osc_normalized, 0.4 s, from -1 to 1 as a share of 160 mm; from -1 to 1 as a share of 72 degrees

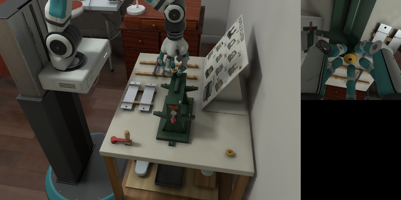R 504 21 196, 0 0 -100, -80 59 0, 35, tips 0 -26 147, 24 -8 146, 15 21 146, -15 21 146, -24 -8 146. Base. Camera 614 -864 835, -18 72 -67, 98 20 -5

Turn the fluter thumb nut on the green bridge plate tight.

[0.001, -0.004, 0.001, -0.003, 0.003, 0.292, 0.73, 0.000, 0.040, 0.000, -0.030, 0.009, 0.001, -0.021, -0.030, 0.001, 0.015, -0.020, 0.000, 0.030, 0.011, 0.001, 0.000, 0.000, 0.000]
